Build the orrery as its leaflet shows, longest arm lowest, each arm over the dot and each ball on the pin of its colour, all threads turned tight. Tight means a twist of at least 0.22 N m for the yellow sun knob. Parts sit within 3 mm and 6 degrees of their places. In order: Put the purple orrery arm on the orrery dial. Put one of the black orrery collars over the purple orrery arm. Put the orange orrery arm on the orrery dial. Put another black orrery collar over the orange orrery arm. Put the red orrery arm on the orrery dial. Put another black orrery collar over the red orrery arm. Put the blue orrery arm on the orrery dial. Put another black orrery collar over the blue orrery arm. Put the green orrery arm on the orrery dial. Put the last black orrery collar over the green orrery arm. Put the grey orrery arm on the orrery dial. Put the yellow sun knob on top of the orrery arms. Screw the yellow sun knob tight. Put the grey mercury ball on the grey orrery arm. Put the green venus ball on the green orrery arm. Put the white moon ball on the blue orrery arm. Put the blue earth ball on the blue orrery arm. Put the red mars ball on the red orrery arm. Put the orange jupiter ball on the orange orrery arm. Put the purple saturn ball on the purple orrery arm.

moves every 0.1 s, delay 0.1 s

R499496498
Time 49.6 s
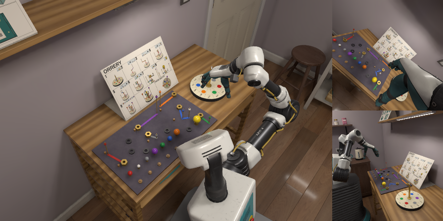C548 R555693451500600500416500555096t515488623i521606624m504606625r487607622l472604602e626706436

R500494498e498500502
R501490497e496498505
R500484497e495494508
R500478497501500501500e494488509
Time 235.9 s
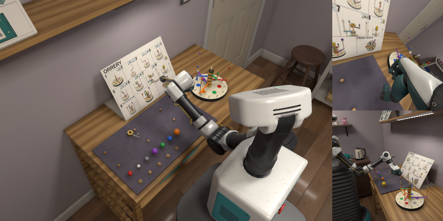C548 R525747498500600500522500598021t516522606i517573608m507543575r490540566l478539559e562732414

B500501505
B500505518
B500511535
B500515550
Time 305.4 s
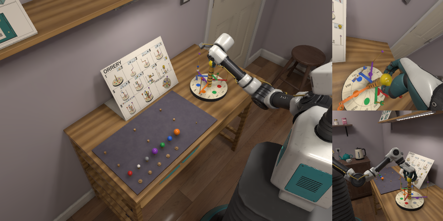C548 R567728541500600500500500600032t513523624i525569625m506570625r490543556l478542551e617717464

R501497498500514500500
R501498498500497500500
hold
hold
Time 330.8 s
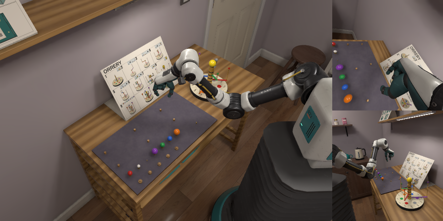C548 R500716467500600500401500514023t515521624i515573625m507544574r490541566l479539560e580722454

R500532473500496500500
R500539468500495500500
R499543465500495500500
R499545464500495500500
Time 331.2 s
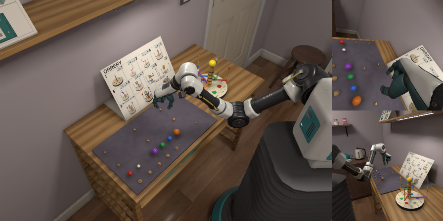C548 R500729457500600500400500508023t515521624i515573625m507544574r490541566l479539560e585729445

R499544465500495501500
R499540468500495501500
R500535472500495501500
R500525479
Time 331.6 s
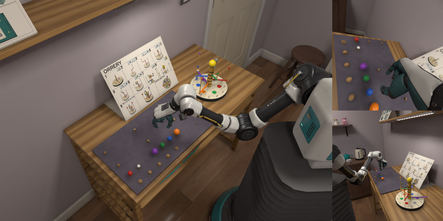C548 R499748443500600500400500501023t515521624i515573625m507544574r490541566l479539560e593735433

R500517485500498500500
R500507492
hold
hold
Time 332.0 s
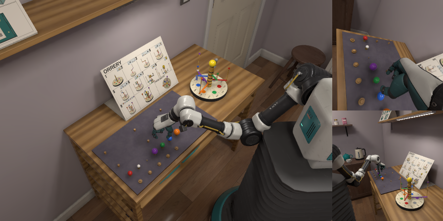C548 R499756437500600500400500497023t515521624i515573625m507544574r490541566l479539560e596736428

hold
R501505495
R501512491
R501517490
R501517493
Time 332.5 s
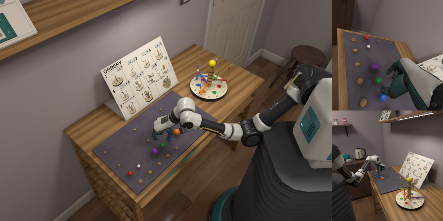C548 R499759435500600500400500497023t515521624i515573625m507544574r490541566l479539560e597737427

R501516495
R501513497
R501506498
hold
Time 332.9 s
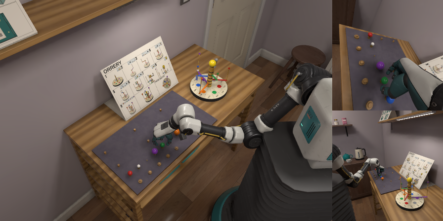C548 R499766434500600500400500497023t515521624i515573625m507544574r490541566l479539560e599737426

R501499499
Rt500505500i499495500
hold
Ri500495500
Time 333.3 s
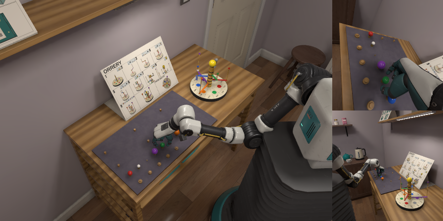C548 R499767433500600500400500497022t515521624i515573625m507544574r490541566l479539560e599738426

Rt500504500i500495500
Rt500504500i500495500
Ri500495500
Rt500504500i501494500
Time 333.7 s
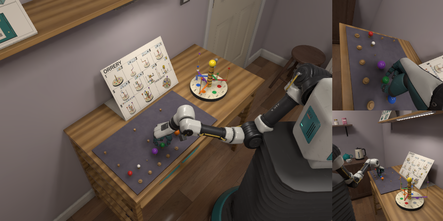C548 R499767433500600500400500497013t515527624i515566626m507544574r490541566l479539560e599738426

Rt500501500i500498500
Rt500506498i501494498m500500499r500500499l500500499
Rt501512497i502489496m500500497r500500497l500500497
Rt501515496i502486495l501500497
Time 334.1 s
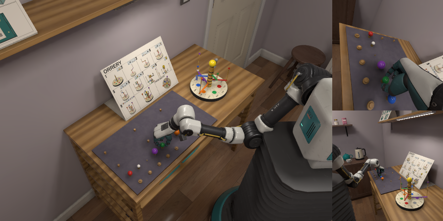C548 R499767433500600500400500497011t515528625i515564626m507544574r490541566l479539559e599738426

Rm500500497r500500497
Rm500500497r500500497l501501497
Rm500500497
Rm500500497r500500497
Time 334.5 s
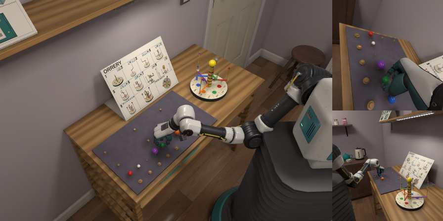C548 R499767433500600500400500497009t515529624i515563625m507544570r490541563l479539556e599738426

Rm500500497r500500497l500500498
hold
Rm500500497r500501497l500500498
R500498499
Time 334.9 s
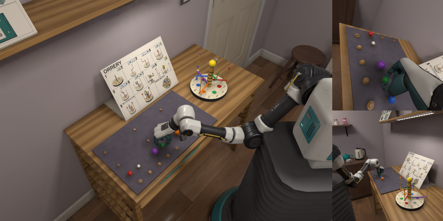C548 R499767433500600500400500497010t515529624i515563625m507544566r490540559l479540553e599738426

hold
Rt502515496i502487496m500501498r499501498l500501499
hold
hold
R501489499
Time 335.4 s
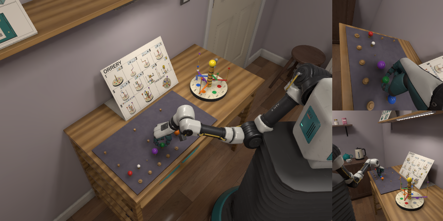C548 R499767433500600500400500497010t515529624i515563625m507545563r490542556l479541551e599738426

R502478500501499500500r500501499l500501500
R504465505501497501500
R508457511500494500500
R514452520500490500500
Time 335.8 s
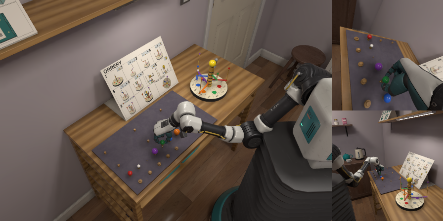C548 R499760434500600501400500496010t516529624i515563625m507545563r490543556l478542551e597737426

R518451528500487500500
R520450531500485500500
R520451531500485499500
R519455528500486499500
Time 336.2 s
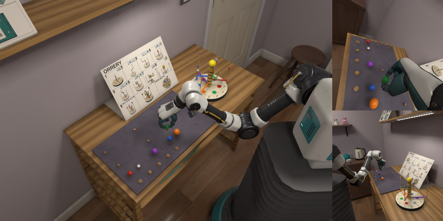C548 R505741444499600500402499480010t516529624i515563625m507545563r490543556l478542551e594736440

R517461524500488499500
R513470518499491499500
R509480511499494500500
R505488505
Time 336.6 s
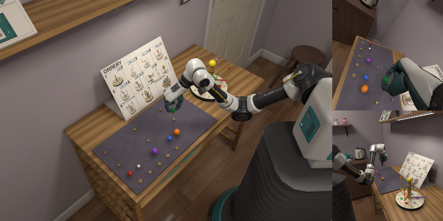C548 R511725455500600501407500464010t516529624i515563625m507545563r490543556l478542551e591730460

R502494501500499500500
hold
R501499499
hold
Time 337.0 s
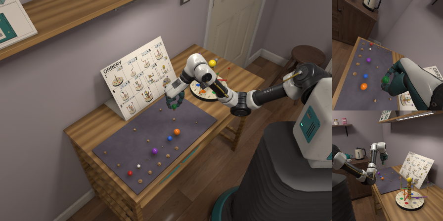C548 R512723456499600500408500461010t516529624i515563625m507545563r490543556l478542551e591729464

B499498499
B495494493
B489488486
B484481479
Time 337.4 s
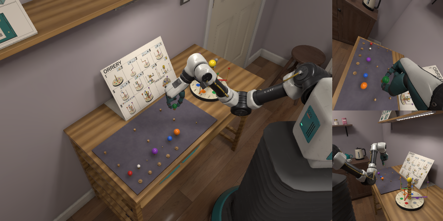C548 R513723458500600500408500462010t516529624i515563625m507545563r490543556l478542551e593729466

B480475473
B476471468
B473469465
B472468463
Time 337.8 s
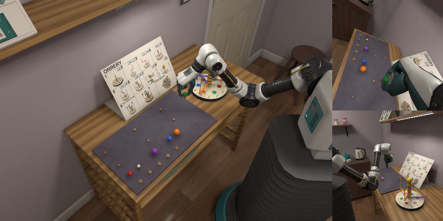C548 R528723479500600500405500469010t516529624i515563625m507545563r490543556l478542551e608729481

B472467463
B474469465
B476472468
B480476473
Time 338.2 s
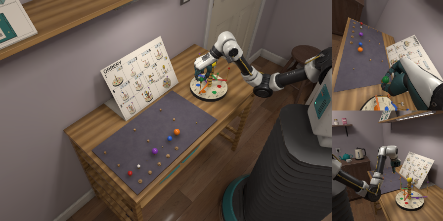C548 R550723506499600500402499480010t516529624i515563625m507545563r490543556l478542551e629729498

B484481479
B490487486
B495494493
hold
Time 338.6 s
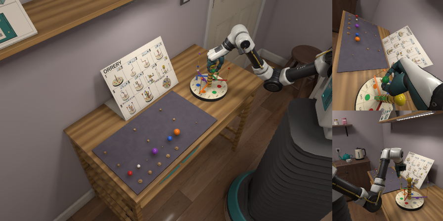C548 R565723520499600500401499487010t516529624i515563625m507545563r490543556l478542551e643729506

hold
hold
hold
hold
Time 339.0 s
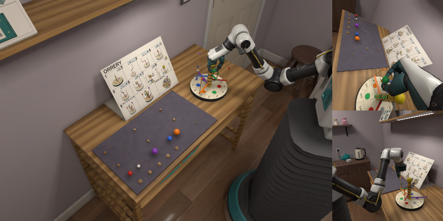C548 R565723520500600500401500487010t516529624i515563625m507545563r490543556l478542551e643729507

hold
hold
hold
R505498502500497500500
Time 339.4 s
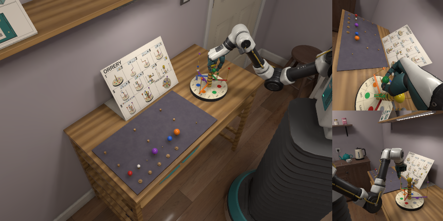C548 R565723521500600500401500487010t516529624i515563625m507545563r490543556l478542551e644729507

R510498507500495500500
R515498512500492500500
R517498514500490500500
R515498512500491500500
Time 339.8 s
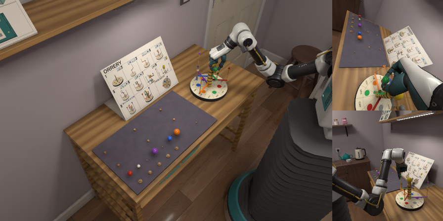C548 R569723524500600500402500480010t516529624i515563625m507545563r490543556l478542551e649727515

R511498507500494500500
R506498502
hold
hold
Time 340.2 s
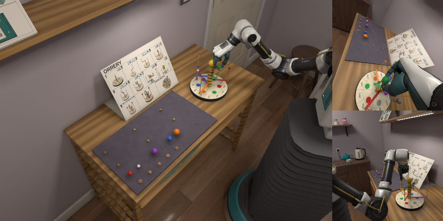C548 R573723528500600501404500471010t516529624i515563625m507545563r490543556l478542551e657723524

hold
hold
hold
R500499499
R500501499
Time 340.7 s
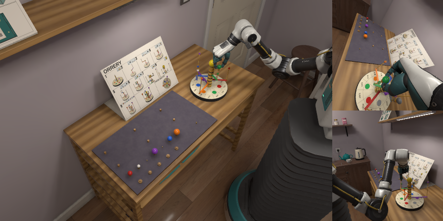C548 R573723528500600500404500471010t516529624i515563625m507545563r490543556l478542551e657723524

R501503499
R501504499
R501504499
R501503498
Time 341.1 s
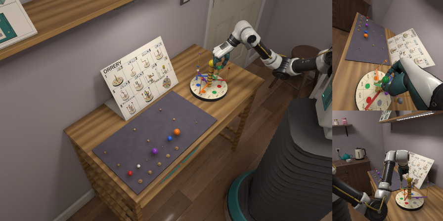C548 R573725528500600500404500471010t516529624i515563625m507545563r490543556l478542551e658724524

R501503498
R500502498
R500502499
R500502499
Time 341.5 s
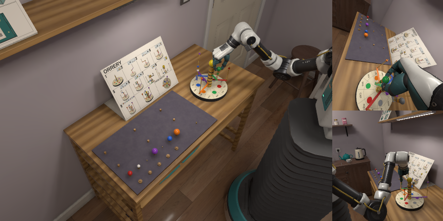C548 R573727528500600500404500471010t516529624i515563625m507545563r490543556l478542551e659724523

R501503499
R501503499
R501503499
hold
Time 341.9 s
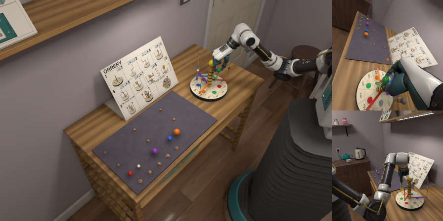C548 R573728528500600500404500471010t516529624i515563625m507545563r490543556l478542551e659725523

R500498499
R500498499
hold
hold
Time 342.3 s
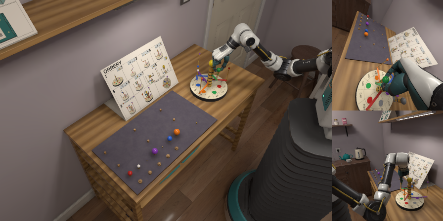C548 R573728528500600500404500471010t516529624i515563625m507545563r490543556l478542551e659725523

hold
hold
Rt501513496i502489497
Rt500506499i501495499
Rt500499500i500501500
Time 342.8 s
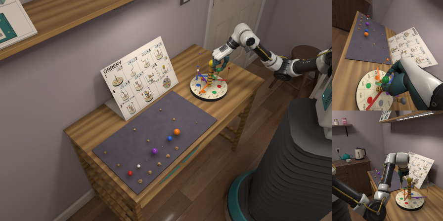C548 R573728528500600500404500471010t516529624i515563625m507545563r490543556l478542551e659725523

Rt500497500i500502500
Rt500496500i500503500
hold
Ri500502500m500500501r500500501
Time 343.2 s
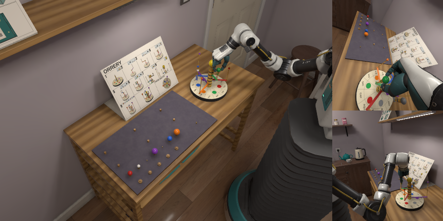C548 R573728528500600500404500471014t516527624i515566625m507545563r490543556l478542551e659725523

R501498498i500502500m500499505r500499502l500499501
Rm500498507r500498506l501498505
R501493498m499498508r500499504l500499504
R501485499m499500506r500499503l501498504
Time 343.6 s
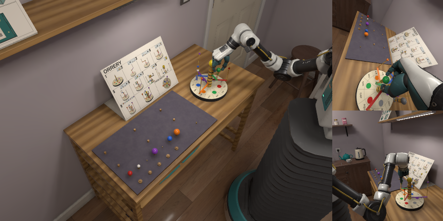C548 R573728528500600500404500471016t515525624i515568625m507543568r490541560l478540554e659725523

R499476499500499500500r500498503l501498503
R497470500r500498504l501499503
R492472502500497500500m500500502
R485480505500495500500r500500502
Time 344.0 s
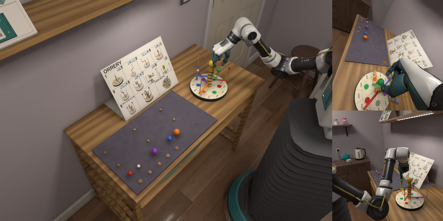C548 R572719528500600500404500470016t515525624i515569626m506543573r490539564l479538558e656722524

R481489506500494500500m500500501r500501501l500500501
R483496505500494500500r500501501l500500501
R490499502r500501501
hold
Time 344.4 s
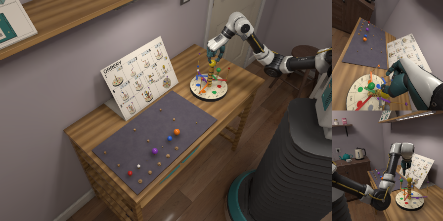C548 R565716531500600500407500463016t515525624i515569626m506543574r490540565l479539559e645718522

hold
hold
hold
R500498499 B500500501
B503500507
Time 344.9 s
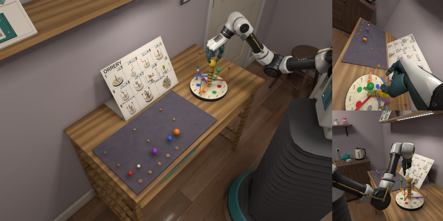C548 R565716531500600500407500463016t515525624i515569626m506543574r490540566l479539559e644718522

B507501518
B510501529
B514502540
B518503550
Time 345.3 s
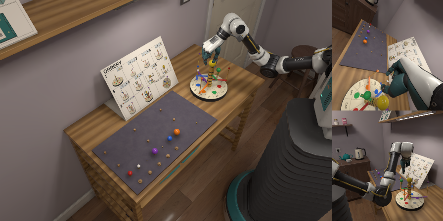C548 R558716526500600500409500458016t515525624i515569626m506543574r490540566l479539559e637718520

B521503558
B523503564
B525504570
B527505574
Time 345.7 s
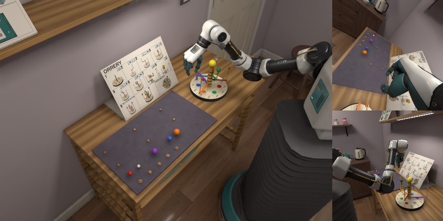C548 R533716504500600500418500443016t515525624i515569626m506543574r490540566l479539559e611718512

B528505577
B527505577
B527505577
B526504572
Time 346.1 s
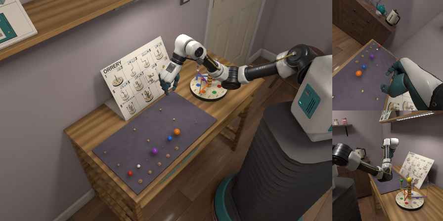C548 R505716468500600500434500425016t515525624i515569626m506543574r490540566l479539559e580718495

B524504568
B522504563
B520503555
B517502546
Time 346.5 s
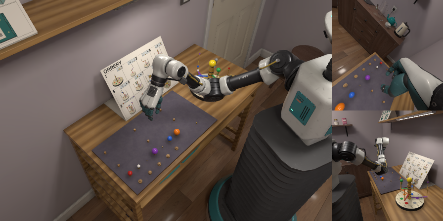C548 R489716432500600500451500413016t515525624i515569626m506543574r490540566l479539559e557718474

B513501536
B509501525
B505501514
hold
